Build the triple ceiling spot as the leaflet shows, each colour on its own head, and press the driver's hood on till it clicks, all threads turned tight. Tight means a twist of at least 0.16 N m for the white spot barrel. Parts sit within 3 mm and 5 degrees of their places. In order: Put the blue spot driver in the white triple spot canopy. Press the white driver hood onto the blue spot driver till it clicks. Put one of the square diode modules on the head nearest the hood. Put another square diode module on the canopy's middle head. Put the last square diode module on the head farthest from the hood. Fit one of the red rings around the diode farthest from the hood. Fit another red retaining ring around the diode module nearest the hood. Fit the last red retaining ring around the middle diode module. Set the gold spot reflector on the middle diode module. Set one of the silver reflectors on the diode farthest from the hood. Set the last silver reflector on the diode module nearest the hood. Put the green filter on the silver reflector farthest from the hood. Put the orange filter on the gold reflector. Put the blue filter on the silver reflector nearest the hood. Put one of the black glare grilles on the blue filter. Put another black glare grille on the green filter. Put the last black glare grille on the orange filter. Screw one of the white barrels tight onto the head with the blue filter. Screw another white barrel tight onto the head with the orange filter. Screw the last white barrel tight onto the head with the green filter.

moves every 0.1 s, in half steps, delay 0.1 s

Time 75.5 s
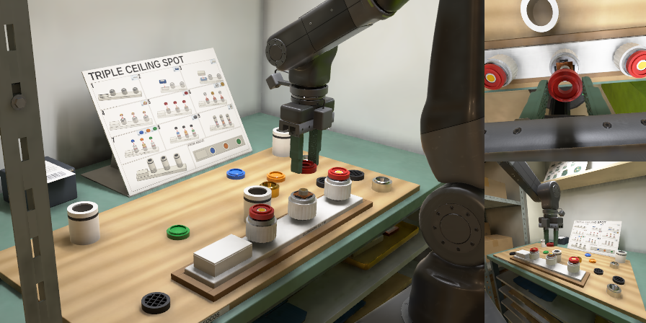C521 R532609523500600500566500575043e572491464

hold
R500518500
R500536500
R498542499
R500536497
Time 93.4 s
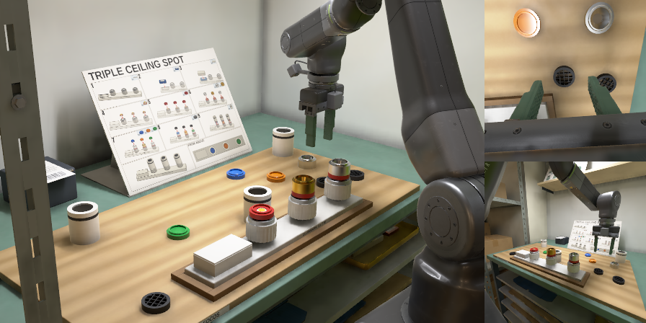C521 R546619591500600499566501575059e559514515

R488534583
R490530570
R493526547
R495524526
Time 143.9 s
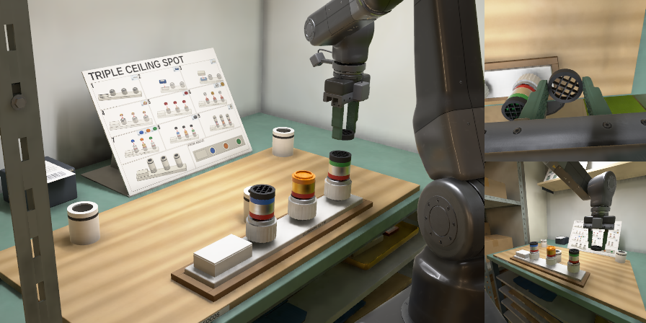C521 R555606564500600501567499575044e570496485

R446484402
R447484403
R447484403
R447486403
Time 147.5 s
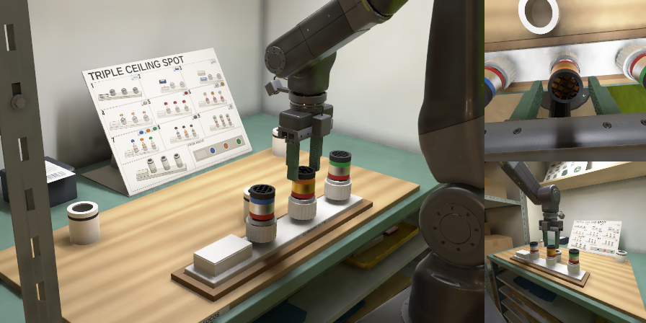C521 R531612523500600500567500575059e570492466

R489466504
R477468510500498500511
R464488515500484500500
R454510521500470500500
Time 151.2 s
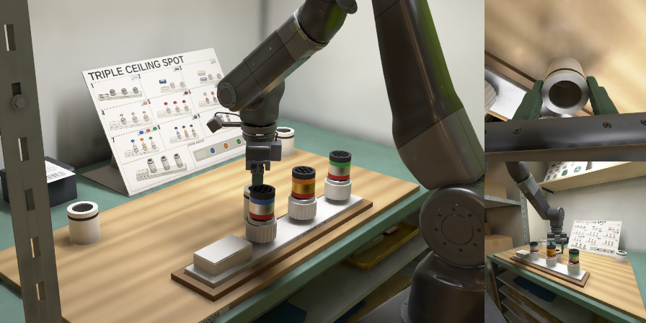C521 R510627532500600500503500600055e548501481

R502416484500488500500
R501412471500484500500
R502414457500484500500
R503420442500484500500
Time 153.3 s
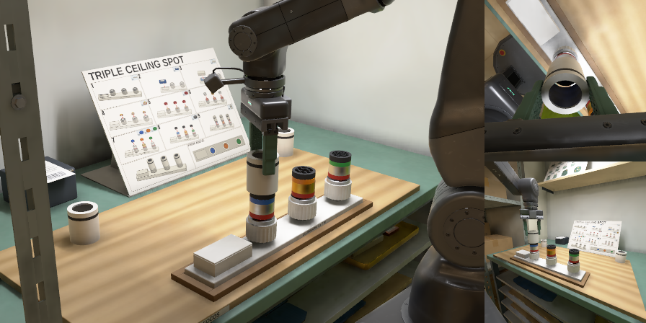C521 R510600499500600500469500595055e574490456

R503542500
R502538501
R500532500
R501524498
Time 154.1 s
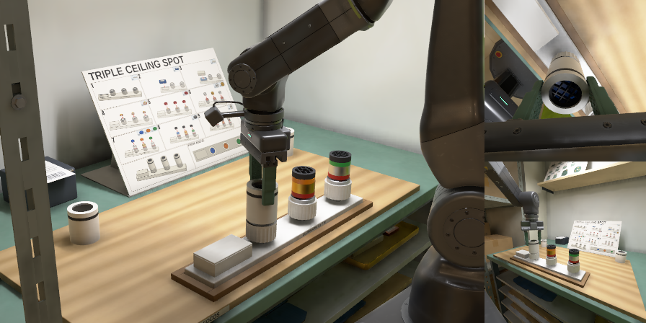C521 R511613499500600500469500595055e565492459

hold
hold
R500500500
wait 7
R500500500500542500506
R500502500500586500500
R500502500500602500500
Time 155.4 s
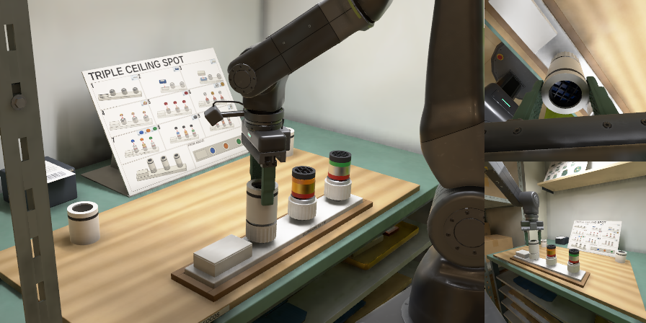C521 R511613499500600500491500600055e565492459

R500502500500604500500
R501502498500604500500
R501502498500604500500
R501502498500604500500
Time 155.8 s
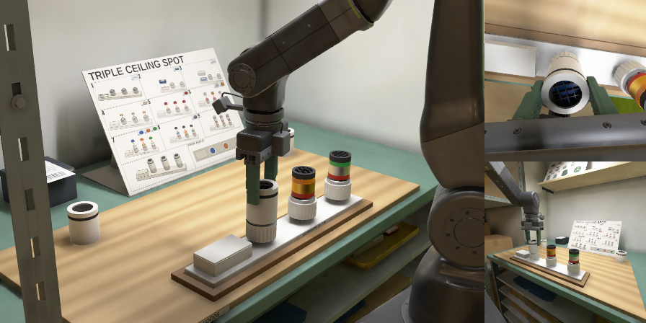C521 R511613499500600500556500583055e565492459

R501502498500604500500
R500502497500604500500
R500502497500604500500
R500502497500604500500
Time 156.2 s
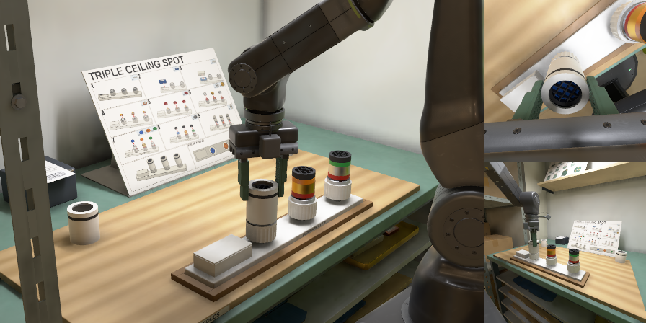C521 R511613499500600500600500509055e565492459

R500502497500604500500
R500502497500604500500
R498502499500604500500
R498502499500604500500
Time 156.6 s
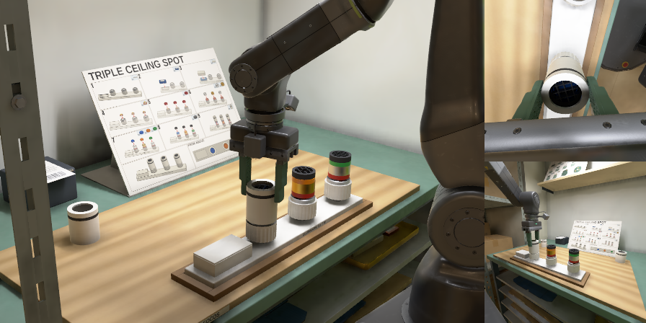C521 R511613499500600500577500436055e565492459

R498502499500604500500
R498502499500604500500
R498504499500598500510
R498504499500564500508
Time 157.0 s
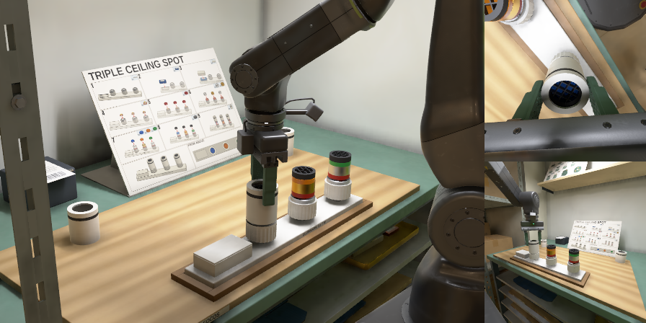C521 R511614499500600500510500400055e565492459

R498502499500520500500
R498502499500462500500
R500500500500416500500
R502500501500396500500
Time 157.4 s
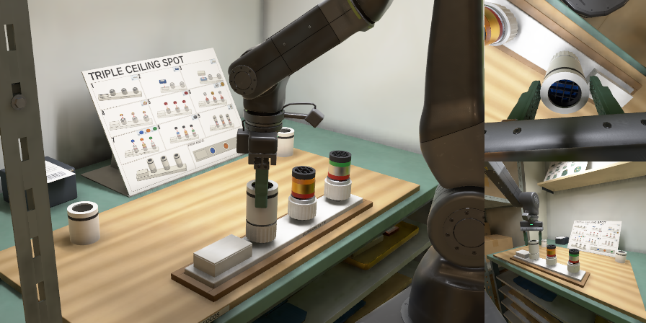C521 R510614499500600500512500401063e565492459

R503500500500392500500
R501500498500392500500
R500498500500392500500
R500498500500392500500
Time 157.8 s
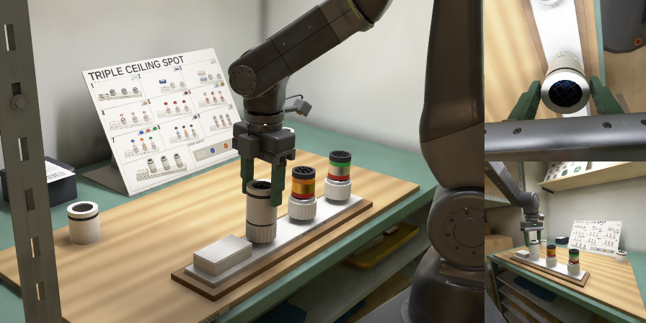C521 R510614499500600500580500440063e565492459

R503500500500392500500
R503500500500392500500
R500500500500392500500
R500498500500392500500
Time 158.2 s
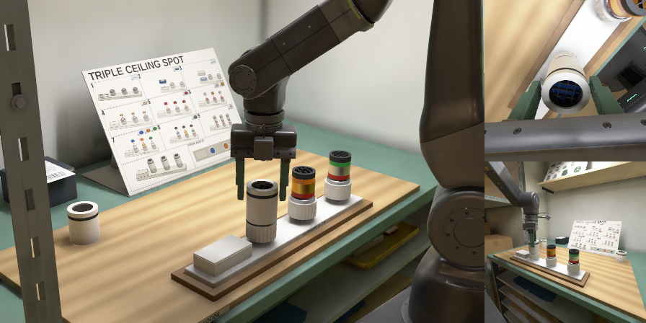C521 R511614499500600500598500518063e565492460

R500498500500392500500
R503500500500392500500
R503500500500392500500
R500500500500392500500
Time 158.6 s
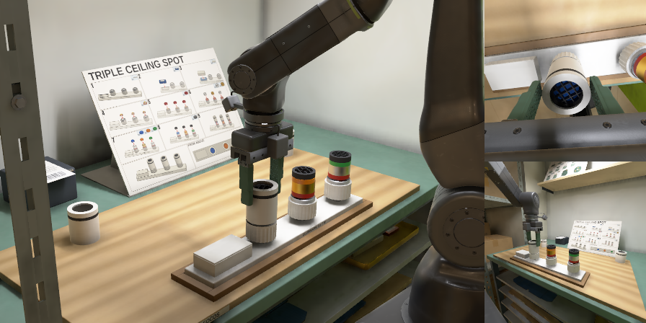C521 R511614499500600500562500578063e565492460

R500500500500392500500
R502500501500392500500
R503498500502394501500
R501498498502394501500
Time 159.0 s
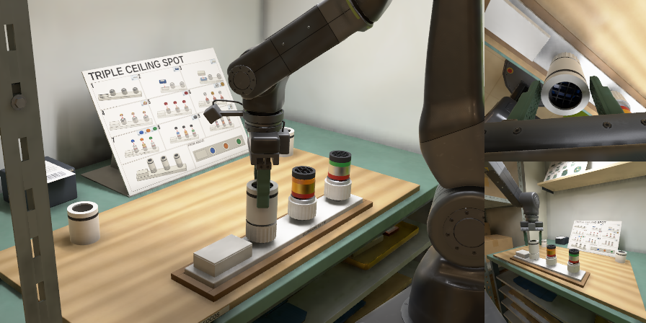C521 R511614499500600500485500599063e565492460

R501500498500392500500
R500500500500392500500
R502500501500392500500
R502498501500392500500
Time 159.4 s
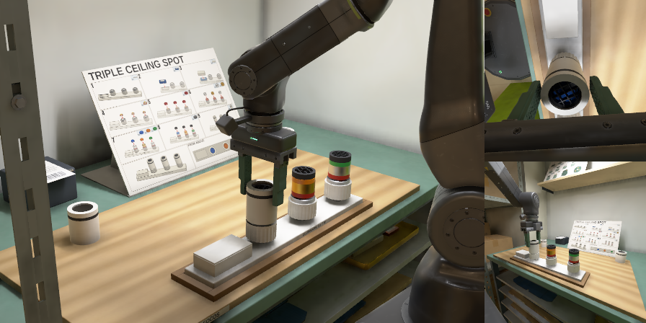C521 R510614499500600500418500557063e565492459

R500500500500392500500
R501500498500392500500
R501500498500392500500
R502498501500392500500
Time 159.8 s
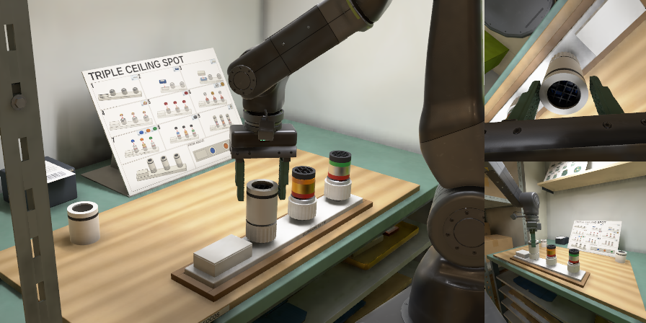C521 R511614499500600500405500469063e565492460

R502498501500400500489
R500500500500434500500
R501500498500472500500
R501500498500492500500
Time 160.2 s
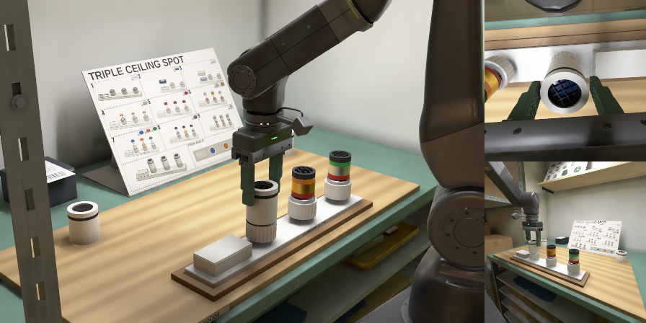C521 R510614499501600500439500421063e565492460

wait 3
R501500498499500502495
hold
hold
R501500498499546502500
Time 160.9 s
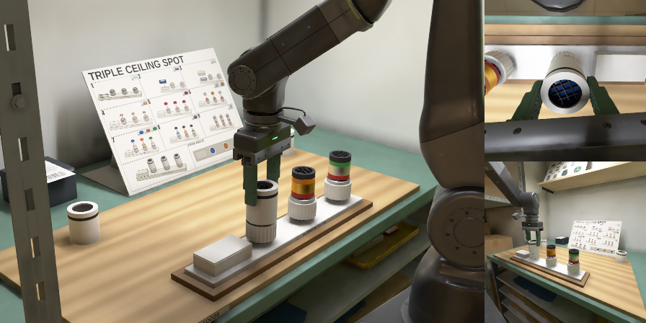C521 R511614499500600500441500419056e565492460

R501500498500592500500
R501500498502608501500
R501500498502608501500
R500500497500608500500
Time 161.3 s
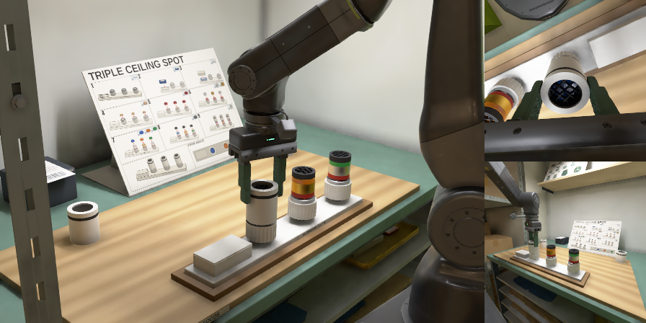C521 R511614499500600500408500461056e565492459

R500500497500610500500
R498500499500610500500
R498500499500608500500
R498500499500608500500
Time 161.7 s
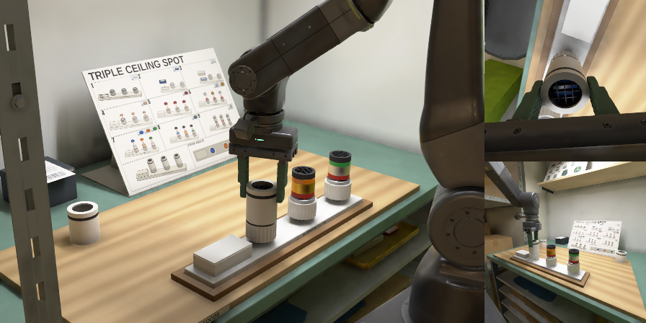C521 R511614499500600500413500550056e565492460

R498500499500610500500
R498500499502610501500
R498500499502608501500
R497500500500608500500
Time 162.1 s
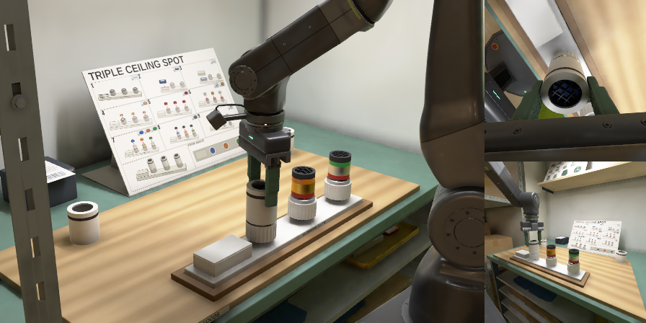C521 R511614499500600500478500597056e565492460

R497500500500610500500
R497500500502610501500
R497500500502608501500
R497500500500608500500
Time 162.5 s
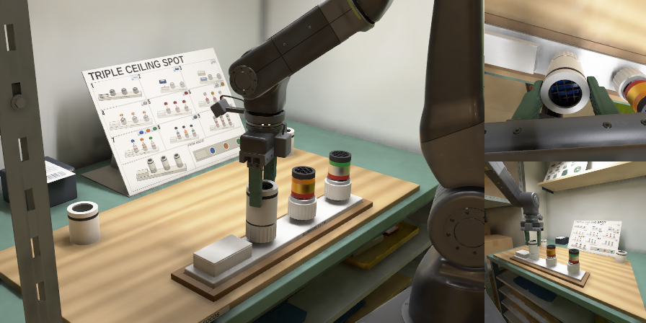C521 R511614499500600500556500583056e565492459

R497500500500610500500
R499500502500610500500
R499500502500608500500
R499500502500608500500
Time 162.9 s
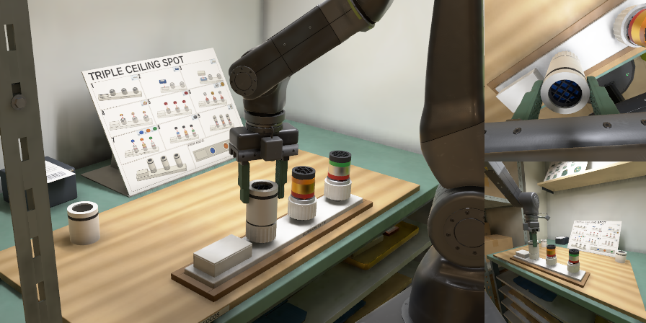C521 R511614499500600500599500516056e565492459

R499500502500608500500
R499500502500610500500
R499500502500610500500
R500500500500608500500
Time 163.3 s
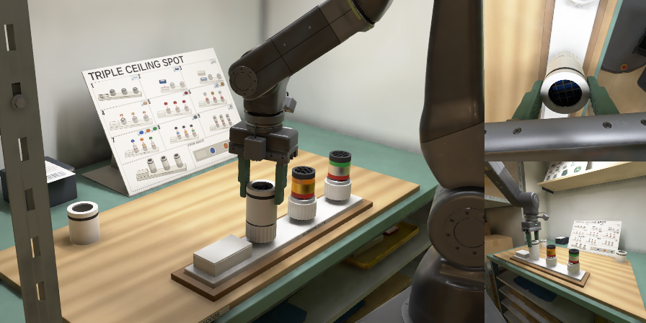C521 R511614499500600500579500438056e565492459

R502500501500608500500
R502500501500608500500
R502500501500602500510
R500500500500566500507
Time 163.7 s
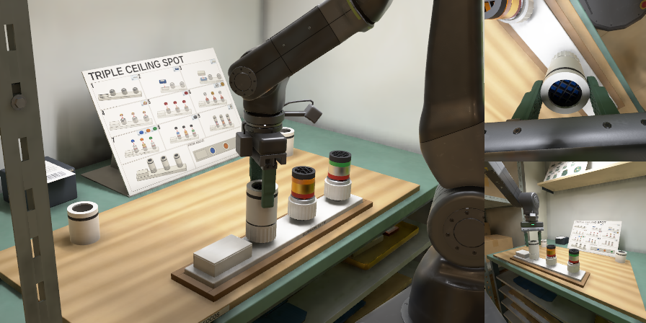C521 R511614499500600500519500402056e565492459

R500500500500520500500
R500500500500462500500
R500500500500416500500
R503498500500396500500
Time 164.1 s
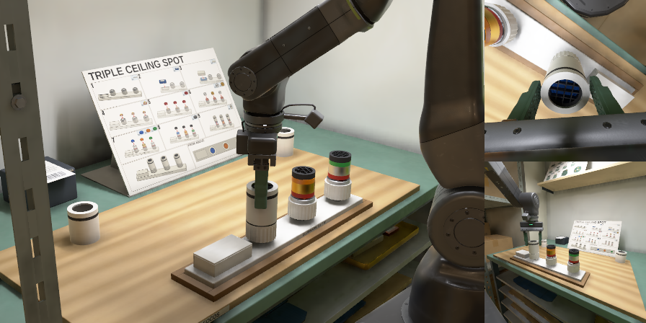C521 R510614499500600500511500401063e565492460

R503498500500392500500
R503500500500392500500
R500500500500392500500
R500500500500392500500
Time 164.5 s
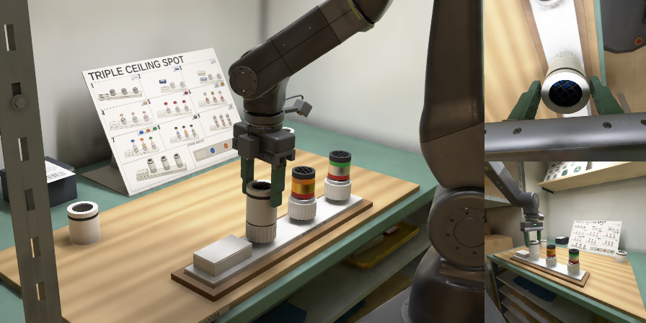C521 R511614499500600500580500440063e565492459

R500500500500392500500
R503500500500392500500
R503498500500392500500
R500498500500394500500
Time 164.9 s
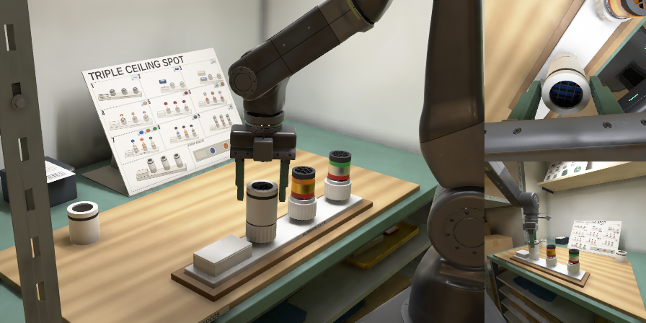C521 R511614499500600500598500517063e565492459

R500500500500394500500
R501500498501392498500
R503500500501392498500
R502498501500392500500
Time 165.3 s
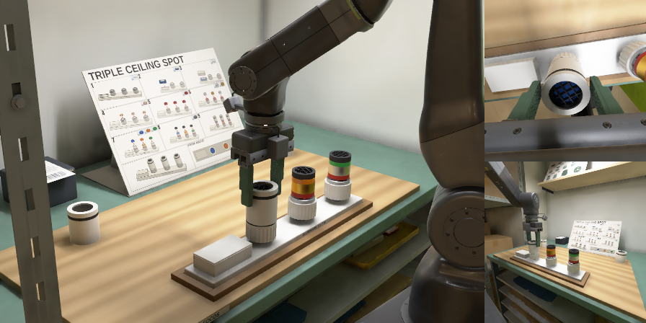C521 R511614499500600500555500583063e565492459

R500498500500392500500
R500500500500392500500
R501500498500392500500
R503500500500392500500
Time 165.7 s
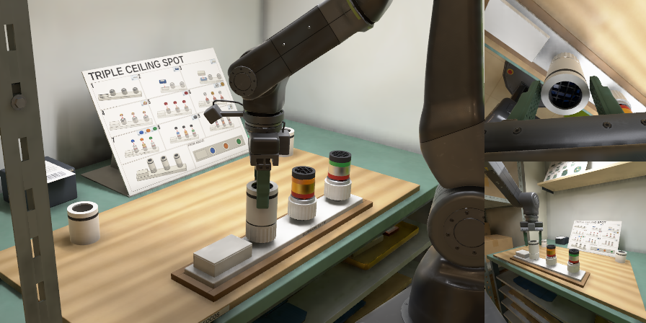C521 R510614499500600500477500597063e565492460

R503498500500392500500
R500500500500392500500
R500500500500392500500
R500500500500392500500
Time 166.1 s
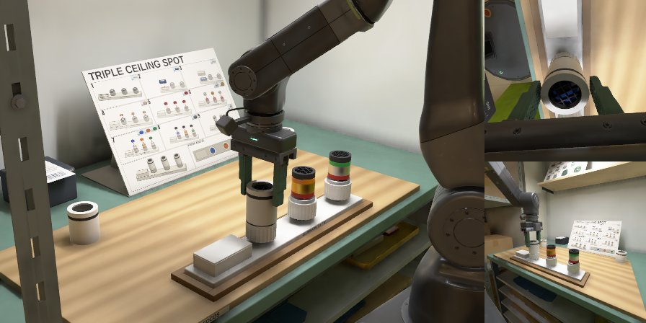C521 R511614499500600500418500558063e565492460

R502498501500392500500
R503498500500394500500
R501500498500394500500
R500500500500392500500
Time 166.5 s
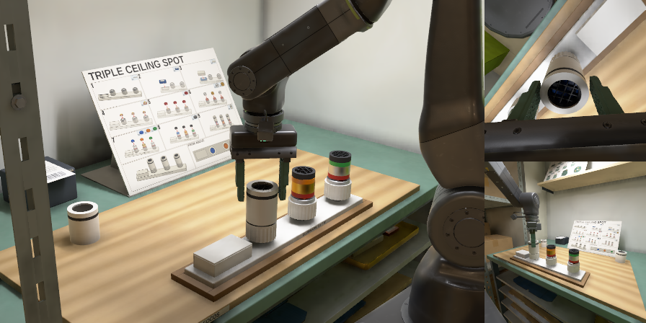C521 R511614499500600500404500471063e564492460

R500500500500398500489
R502498501499434502500
R503498500499472502500
R503500500500492500500
